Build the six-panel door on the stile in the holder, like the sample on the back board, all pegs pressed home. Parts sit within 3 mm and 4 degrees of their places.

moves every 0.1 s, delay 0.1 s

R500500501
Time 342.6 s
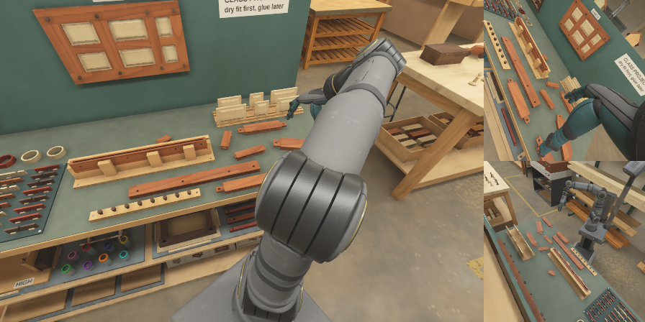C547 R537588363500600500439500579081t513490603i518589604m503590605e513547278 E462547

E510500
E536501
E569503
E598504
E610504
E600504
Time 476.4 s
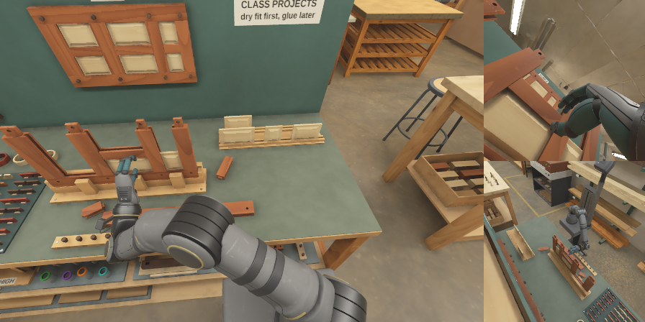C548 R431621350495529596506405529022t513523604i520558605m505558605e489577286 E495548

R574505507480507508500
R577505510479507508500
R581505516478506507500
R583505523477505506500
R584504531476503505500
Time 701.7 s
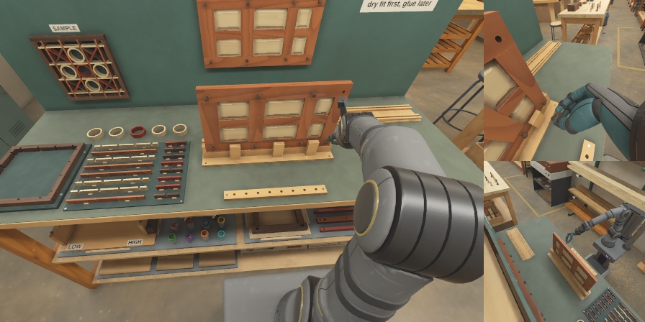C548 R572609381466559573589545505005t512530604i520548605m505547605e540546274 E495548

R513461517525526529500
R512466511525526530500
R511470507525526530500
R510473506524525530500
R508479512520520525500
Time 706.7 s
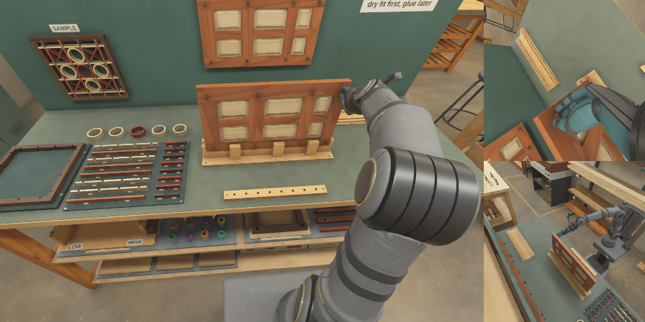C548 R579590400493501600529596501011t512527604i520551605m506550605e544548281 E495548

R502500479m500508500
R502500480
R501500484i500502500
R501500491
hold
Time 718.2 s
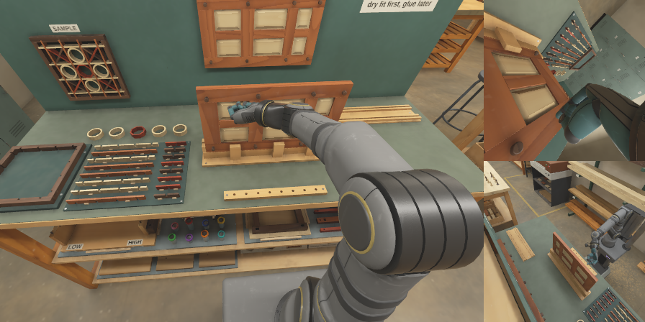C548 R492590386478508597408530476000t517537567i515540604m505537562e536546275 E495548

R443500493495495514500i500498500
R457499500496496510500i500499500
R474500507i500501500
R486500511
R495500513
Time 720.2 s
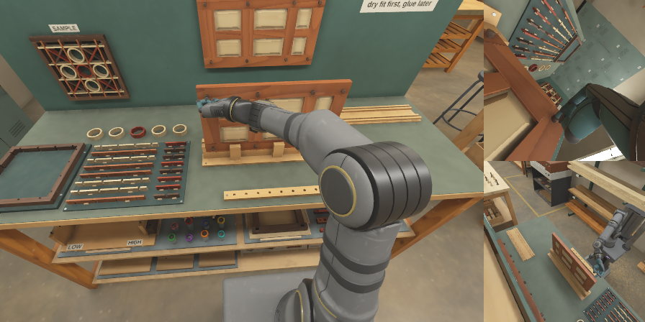C548 R475589390472510595406516470000t517537567i514542605m505537562e536549285 E495548

Ri500499500
hold
R501500500i500499500
hold
hold
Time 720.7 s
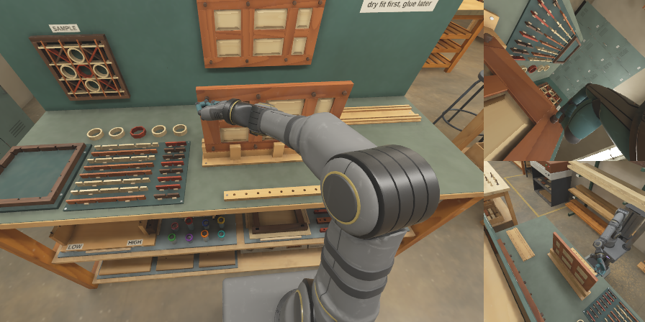C548 R475590389472510595406517470000t517537567i514541605m505537562e535548284 E495548

R501501495
R502502487
R502515484500500499500
R501534489500500497500
R500555496500500493500
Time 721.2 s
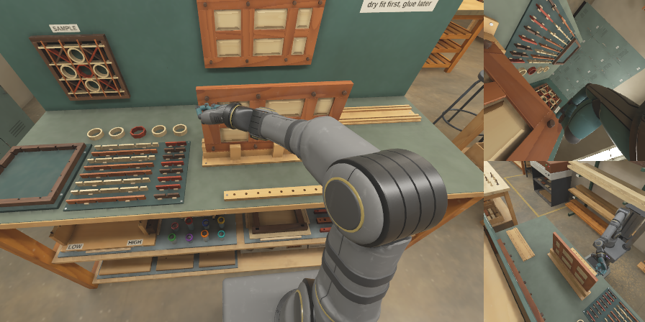C548 R475595385472510595406518470000t517537567i514540605m505537562e535548282 E495548

R500567501500500490500e504511529
R500571500500500488500
R500572498500500486500
R500572495500500484500
R500572492501500483500
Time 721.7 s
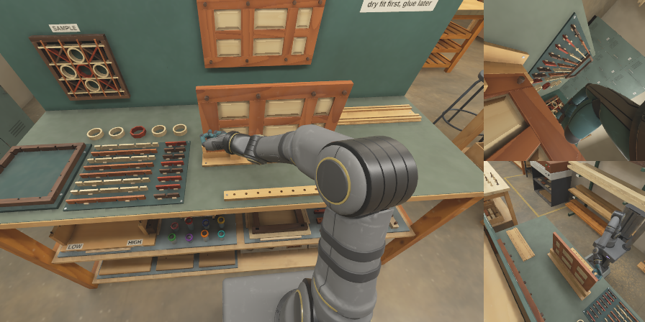C548 R475620385474514595410532470000t517537567i514540605m505537562e536553294 E495548

R501565495501500484500
R500553501502500486500
R500536509
R500519513501500495500
R500508514
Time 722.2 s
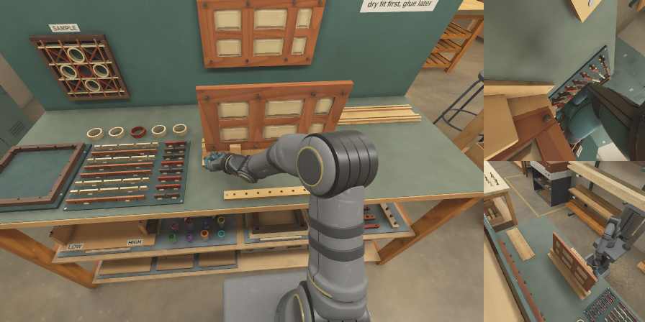C548 R475640386476516596417547471000t517537567i514540605m505537562e533559303 E495548

R500501514
R500499514
R500498514
R501498514
R501497516500500500500
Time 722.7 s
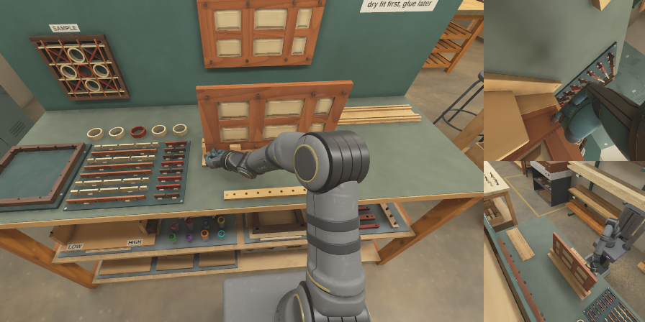C548 R474641390476516596417548471000t517537567i514540604m505537562e533561306 E495548

R501498515
hold
R501499508
R501500499
R501501490i500501500
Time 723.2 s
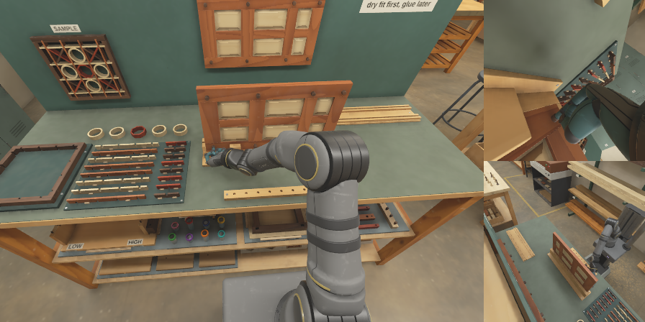C548 R474641392476517596417548470000t517537567i514540604m505537562e533562308 E495548

R503501482
R516500479501500497500
R535499483501500493500
R554500492501500488500i500501501
R566501499501500485500
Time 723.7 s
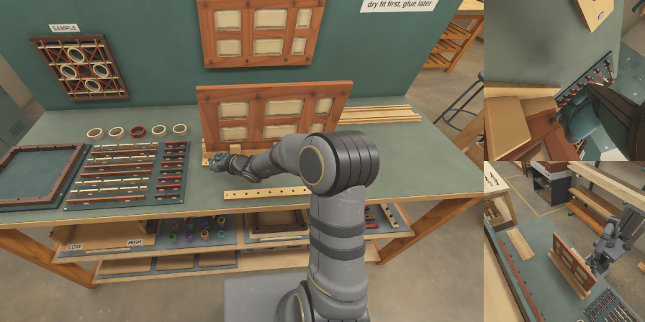C548 R483641385477517596420553471000t517537567i515538604m505537562e535557301 E495548

R570501502501500482500
R571500502501500480500i500501500
R563499504501500482500
R551498510501501485500
R534498515501501490500i500499500
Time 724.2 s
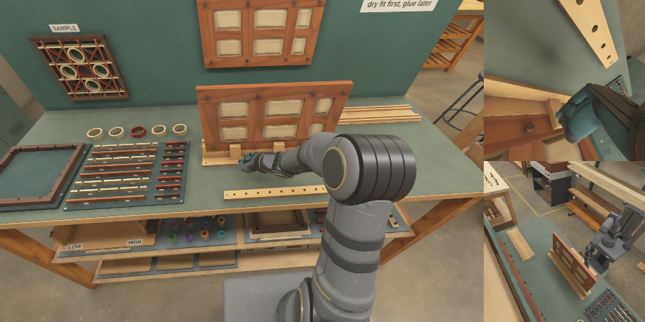C548 R508641386481520596435571472000t517537567i515540604m505537562e540554295 E495548

R518499516
R507500515i500499500
R501499514500500499500i500501500
R499499514
R500499513
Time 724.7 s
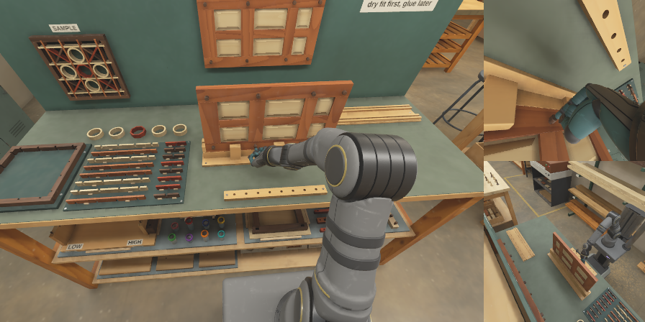C548 R512641392483521596439574473000t517537567i515538604m505537562e541555298 E495548

R500498513
R501497515
R500498514
Ri499502501
R500499507
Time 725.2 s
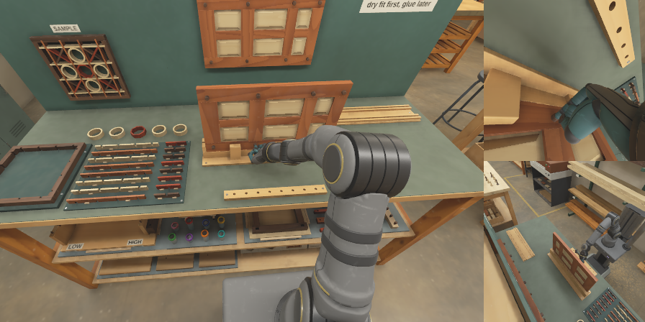C548 R513640394483522596439574472000t517537567i515539604m505537562e541556300 E495548

R500501498i499502501
R501501490
R503502481
R518501478500500497500
R539499484500501492500i500499500
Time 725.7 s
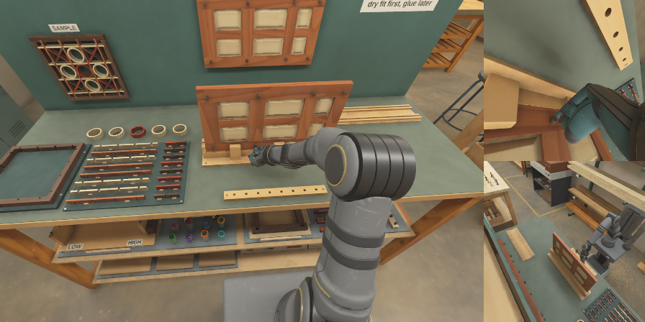C548 R514641389483521596439575473000t517537567i514541605m505537562e541554296 E495548

R559499493501501487500
R570500499501501484500
R574501501502500483500
R576501502501500482500
R568501505501500483500
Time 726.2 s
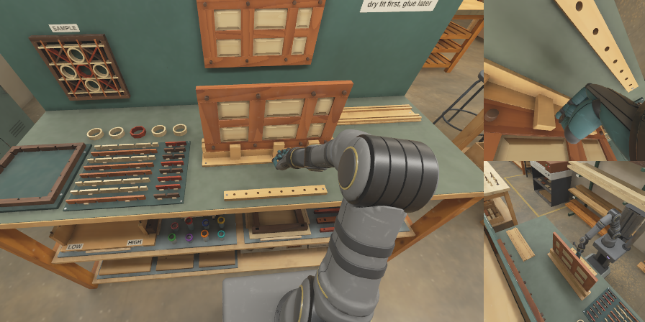C548 R542641388488523597457587475000t517537567i515540604m505537562e545553293 E495548

R557500510501500485500
R539499514501500490500
R522499516500500494500
R509500516
R501500515
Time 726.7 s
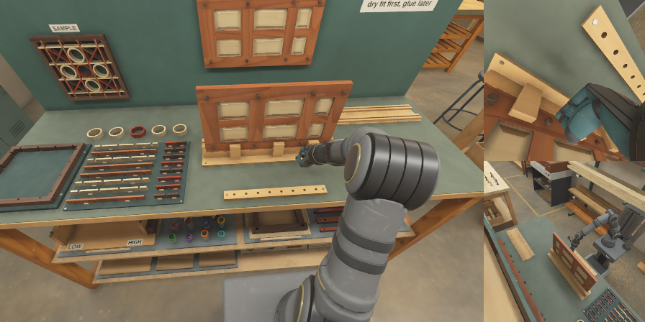C548 R555641393490523597468591475000t517537567i515540604m505537562e547555296 E495548

R499499514
R499498513
R499498513
R499498515
R498498516
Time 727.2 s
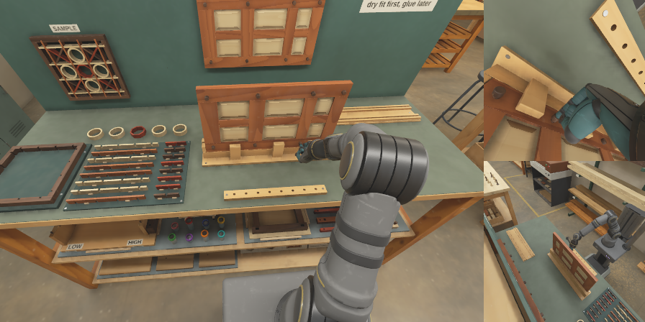C548 R555641396490524597468591474000t517537567i514541605m505537562e547557299 E495548

hold
R499499510
R500501501
R501501495
hold
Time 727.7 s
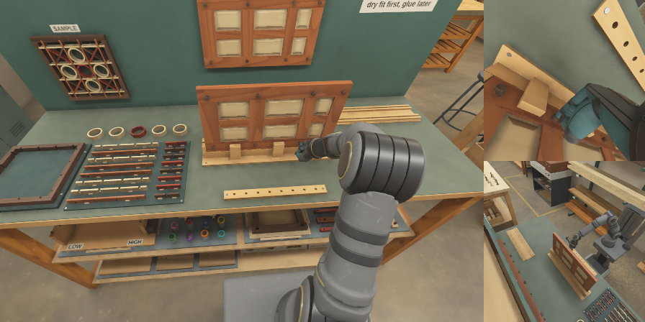C548 R555641397491524597468591474000t517537567i514540605m505537562e547557299 E495548

hold
hold
R500500499
hold
R500500498
R501500492
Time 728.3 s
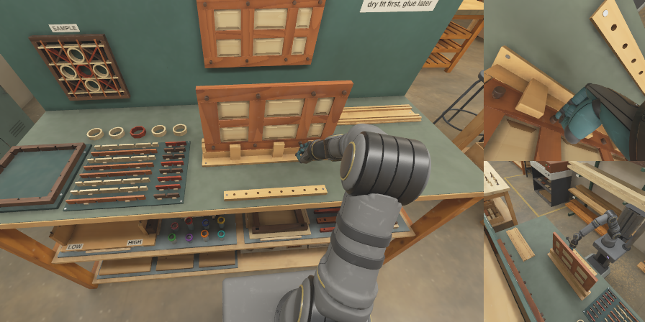C548 R555641395491523597468591475000t517537567i515540604m505537562e547556298 E495548

R506500485
R522500483
R540500486
R556500491
R561500497
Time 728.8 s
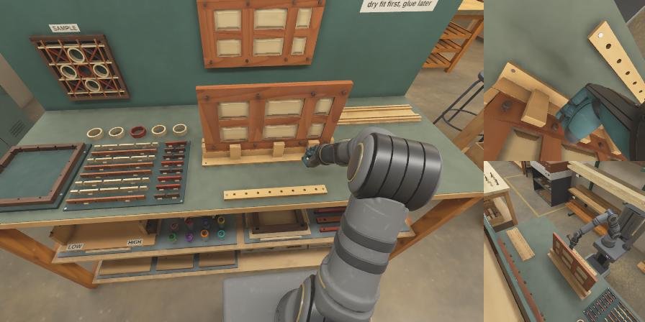C548 R564641390491523597468591475000t517537567i515540604m505537562e550556296 E495548

R551499506
R537500513
R520500516
R509500515
R503500514
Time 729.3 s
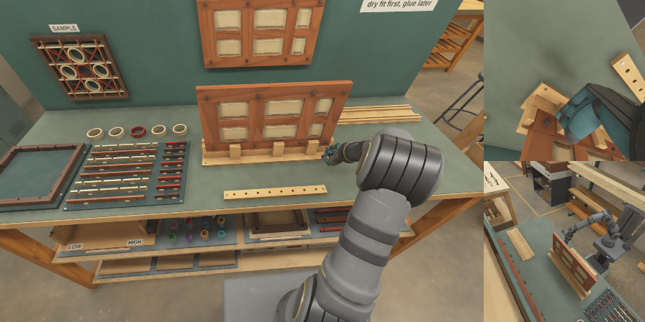C548 R578641394490524597468591475000t517537567i515540604m505537562e555560301 E495548

R500499513
R499499514
R498499514
R498498514
R498498516
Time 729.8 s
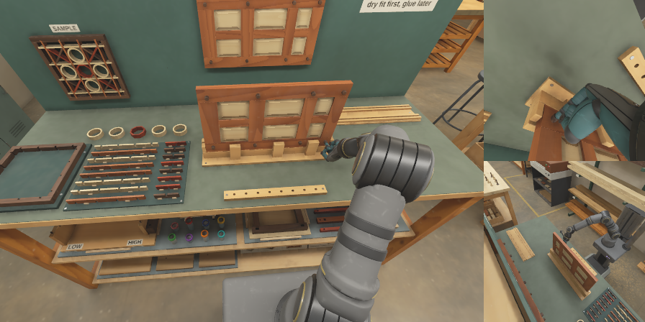C548 R578641399491524597468591474000t517537567i515539604m505537562e555562304 E495548

R498499513
R498499510i500501500
R499501503
R500501496
R501501494
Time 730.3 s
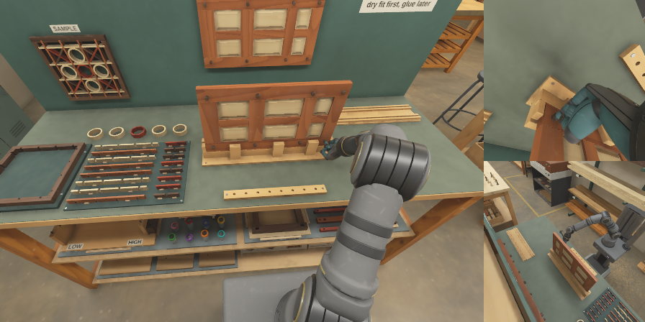C548 R578641399491524597468591474000t517537567i515539604m505537562e555562304 E495548

R501501495501500500500i500501500
Ri500501500
Ri500501500
Ri499500500
Ri499500500
Ri500501501
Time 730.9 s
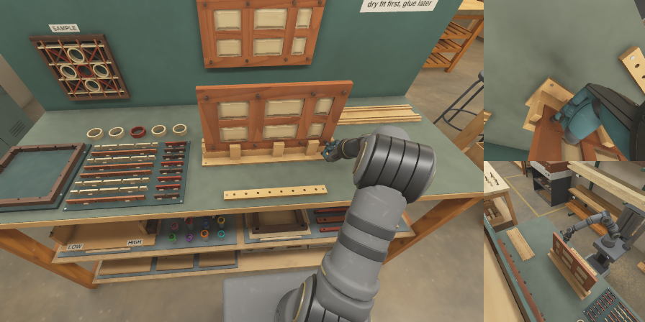C548 R579641397491523597468591475000t517537567i515538604m505537562e555562302 E495548

Ri500502501
R500499499
hold
hold
R500500500
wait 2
R500500492
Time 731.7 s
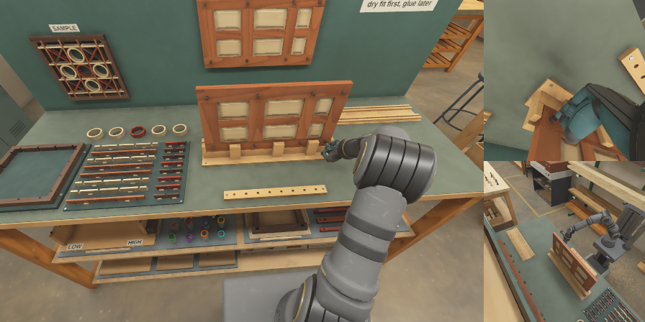C548 R578641397491523597468591475000t517537567i515540605m505537562e555561302 E495548

R501499482
R503493466
R504487455
R504482451
R503481454
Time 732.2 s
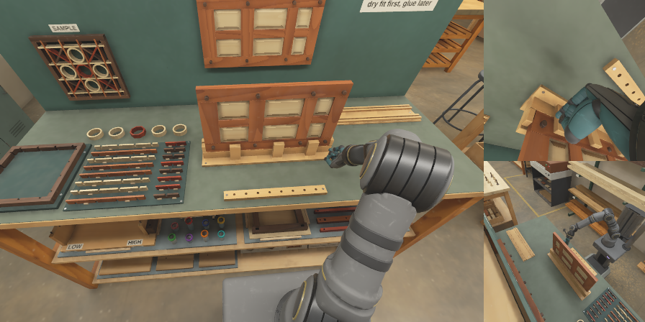C548 R580637382491523597468591476000t517537567i515540605m505537562e553555294 E495548

R503485464
R501489474
R501494486
R501497493
hold
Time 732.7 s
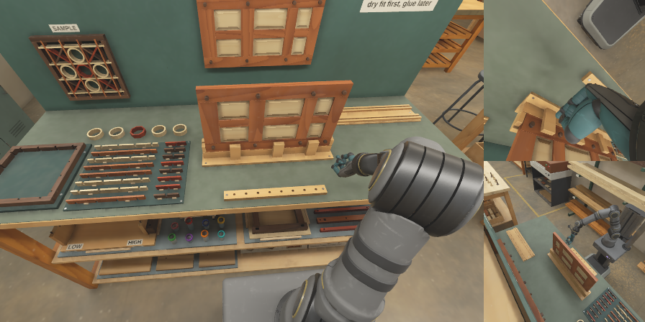C548 R580633374491523597468591475000t517537567i515540605m505537562e551551286 E495548

hold
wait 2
Rt500500507i499507502m500500504
Rt499493525i499523504m499504519
Rt497472536i501539502m498522537
Rt496457528i502538498m499543537
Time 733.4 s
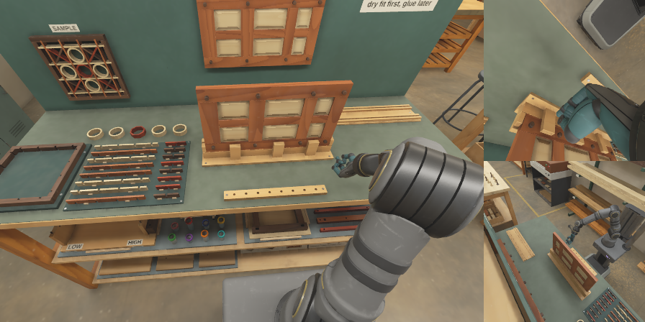C548 R580633374491523597468591475000t517535584i514555608m504538575e551551286 E495548

Rt497461512m500544522
Rt498475500i502515496m500532506
Ri502508498m500516500
hold
hold
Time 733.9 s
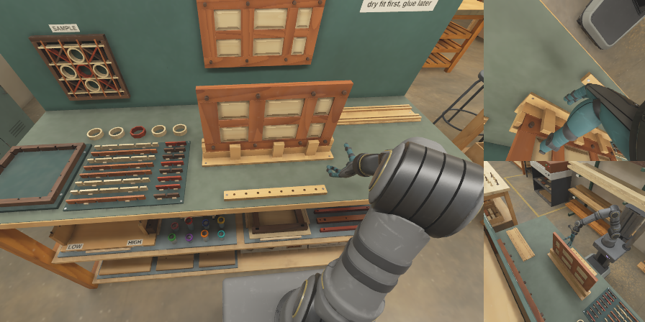C548 R580633374491523597468591475081t512490603i517587605m504588606e551551286 E495548

hold
hold
hold
hold
hold
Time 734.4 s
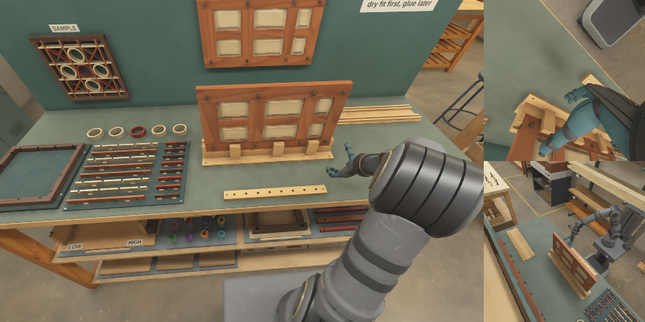C548 R580633374491523597468591475081t512490603i517589604m504589605e551551286 E495548

hold
hold
hold
hold
hold
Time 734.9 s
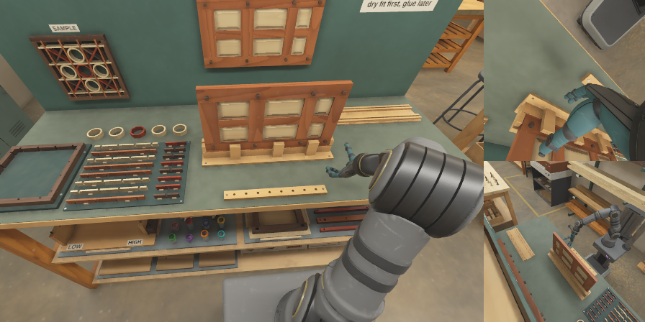C548 R580633374491523597468591475081t512490603i517589604m504589605e551551286 E495548

done
